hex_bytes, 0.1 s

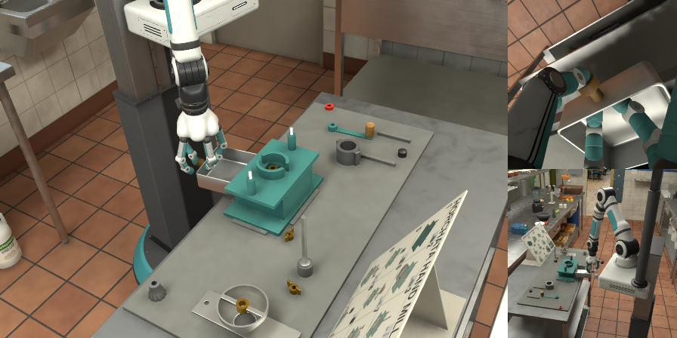R -191 818 1064, -2 100 -1, 91 2 -41, 30, tips 0 -18 150, 113 -37 129, 13 22 147, -13 21 147, -39 -13 147. Base. Camera 883, -5 63 78, 100 8 0

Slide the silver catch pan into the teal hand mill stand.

81B8167FE801801854E8A800800800800800800800800800800800800800800800800800800
